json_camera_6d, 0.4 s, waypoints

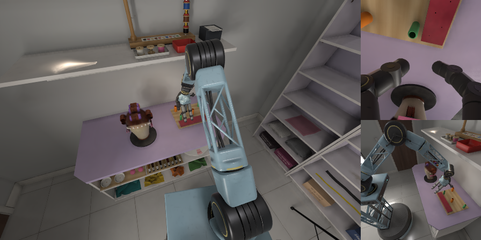R 1 -78 1115, -18 68 71, 49 69 -53, 35, tips 0 -30 175, 30 125 157, 0 28 178, -30 125 157. Base. Camera 938, 0 -67 -74
{"arm": {"position": [0.001, -0.078, 1.115], "rotation": [0.854, -0.252, 0.455, 0.488, 0.692, -0.533], "gripper": 0.035, "thumb": [0.000, -0.030, 0.175], "index": [0.030, 0.125, 0.157], "middle": [0.000, 0.028, 0.178], "ring": [-0.030, 0.125, 0.157]}, "base": [0.000, 0.000, 0.000]}

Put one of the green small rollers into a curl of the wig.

{"arm": {"position": [0.005, -0.068, 1.171], "rotation": [0.856, -0.386, 0.345, 0.518, 0.640, -0.567], "gripper": 0.035, "thumb": [0.000, -0.030, 0.176], "index": [0.030, 0.124, 0.157], "middle": [0.000, 0.028, 0.178], "ring": [-0.030, 0.125, 0.157]}, "base": [0.000, 0.000, 0.000]}
